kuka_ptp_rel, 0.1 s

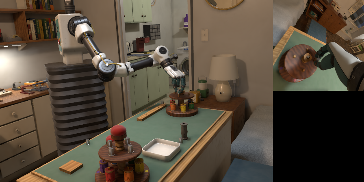R joints 9 40 91 6 -87 71, 433 -544 147, 0 0 -100, 31 -95 0, 12, tips 15 33 125, 24 59 126, 6 60 126, -10 42 59, -21 41 53. Torso joints 446. Base. Camera -271 -1670 479, 37 90 -24, 92 -39 -7

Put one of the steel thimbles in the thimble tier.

PTP_REL {A1 0.10, A2 -0.57, A3 -0.76, A4 -0.76, A5 0.55, A6 -0.21}
GRIP(0.0)
